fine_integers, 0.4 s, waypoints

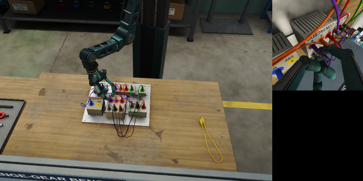R 487 9 952, 26 71 -65, 20 62 76, 28, tips 0 29 105, 16 9 151, -16 9 151. Base. Camera 1070 438 1866, -58 -27 -77, -42 91 0
48673,941,95197,4425,26838,12308,2775,0,2925,10509,1596,922,15070,-1632,942,15092,0,0,0

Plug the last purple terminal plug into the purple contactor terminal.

48580,687,95584,4427,26837,12307,2443,0,2920,10655,1387,774,15240,-1402,783,15252,15,0,0
